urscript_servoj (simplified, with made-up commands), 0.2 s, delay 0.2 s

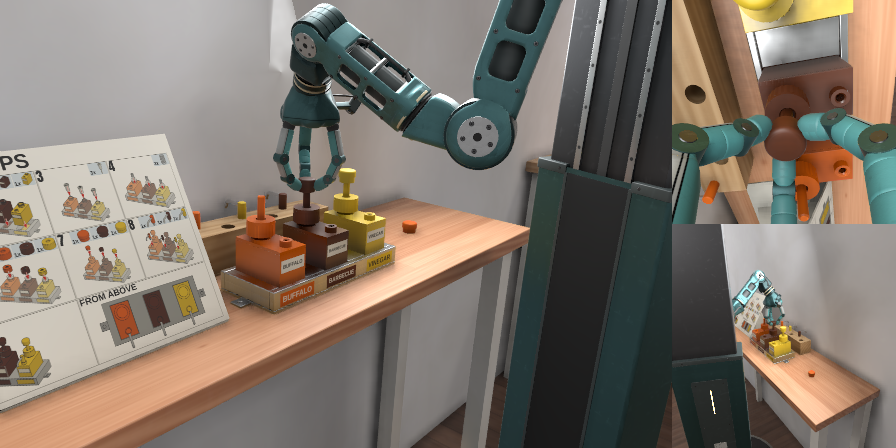R joints 47 6 118 -35 -100 -131, 264 -291 160, 1 -1 -100, 33 94 -1, 23, tips 0 -19 151, 18 10 150, -17 10 151. Torso joints 814. Base. Camera 705 587 397, -47 -83 -30, -88 48 4
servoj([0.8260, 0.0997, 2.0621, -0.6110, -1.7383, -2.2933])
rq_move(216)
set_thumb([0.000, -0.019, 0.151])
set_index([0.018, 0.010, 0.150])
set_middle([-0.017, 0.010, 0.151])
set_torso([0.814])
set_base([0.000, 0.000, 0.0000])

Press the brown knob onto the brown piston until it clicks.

servoj([0.8269, 0.1027, 2.0557, -0.6080, -1.7488, -2.2996])
rq_move(239)
set_index([0.017, 0.010, 0.150])
set_torso([0.812])
set_base([0.000, 0.000, 0.0002])
